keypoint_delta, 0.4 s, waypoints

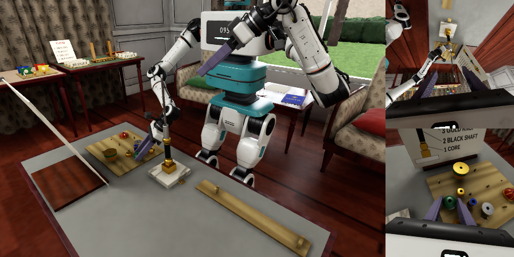R -260 582 820, -64 75 -17, -26 0 96, 44. L 43 153 671, -67 69 28, -38 0 -92, 80. Camera 604, -1 48 88, 100 1 0

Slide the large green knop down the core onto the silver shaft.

R500485500497500510503500490 L500500500
